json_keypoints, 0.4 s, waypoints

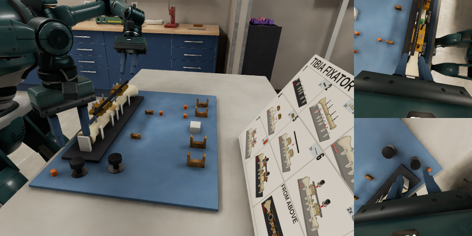R 393 -233 950, 0 1 -100, -54 -84 -1, 48. L 386 149 985, 0 -57 -82, -100 -1 0, 26. Base. Camera 679 -619 1225, -12 87 -47, 99 15 2
{"right": {"points": [392.4, -233.8, 1069.8, 411.0, -204.4, 950.1, 374.6, -261.3, 949.5]}, "left": {"points": [385.4, 217.7, 1083.6, 362.5, 148.7, 985.4, 408.6, 148.9, 985.3]}, "base": [0.0, 0.0, 0.000]}

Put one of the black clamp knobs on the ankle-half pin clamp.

{"right": {"points": [392.9, -244.8, 1044.2, 409.8, -214.7, 924.4, 376.6, -273.6, 924.0]}, "left": {"points": [386.4, 218.0, 1083.7, 363.2, 149.1, 985.5, 409.3, 149.4, 985.2]}, "base": [-0.2, -0.1, 0.000]}
